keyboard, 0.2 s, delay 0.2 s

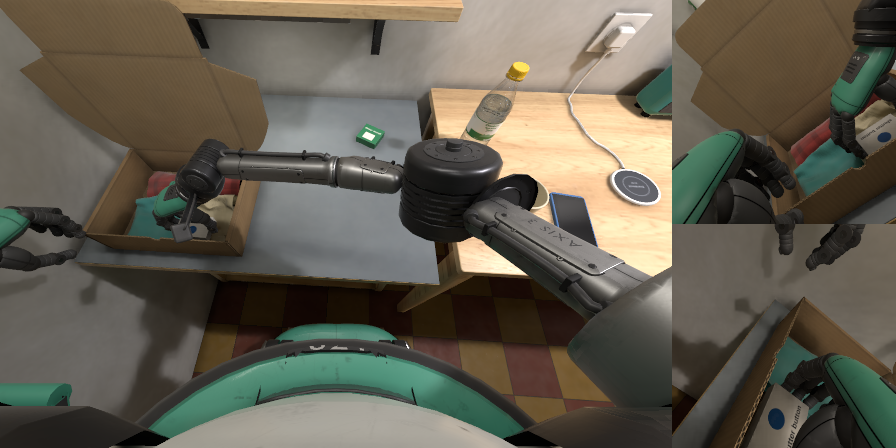R -305 489 243, -5 100 0, -100 -5 7, 65, tips 15 6 125, 21 86 125, 4 86 125, -12 86 122, -28 84 109. L -437 387 163, 1 96 26, -7 26 -96, 19, tips 15 -30 124, 21 -64 125, 4 -64 125, -13 -64 122, -28 -66 109. Base. Head 0 55. Camera 544, 0 89 46, 100 0 0

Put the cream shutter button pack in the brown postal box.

R> a1 f1 x15
